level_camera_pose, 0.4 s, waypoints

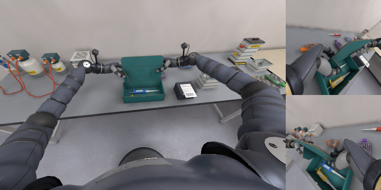R 88 410 512, -81 46 -37, -34 15 93, 4, tips 14 26 124, 22 45 124, 6 45 124, -10 42 56, -22 42 51. L -109 413 473, 85 46 -25, -20 -15 -97, 40, tips 14 -15 124, 23 -71 125, 6 -71 125, -9 -40 66, -21 -39 59. Base. Camera 585, 0 81 59, 100 0 0
R522603378419546463466515593004t500500500i500500500m500500500r500500500l500500500 L473603368585546475480485403040t500500500i500500500m500500500r500500500l500500500 B500500500

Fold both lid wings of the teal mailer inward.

R522603378420546462465515593000t498520494i499498499m499491495 L475603370585546475480485403040t501500500i500506500m500497500
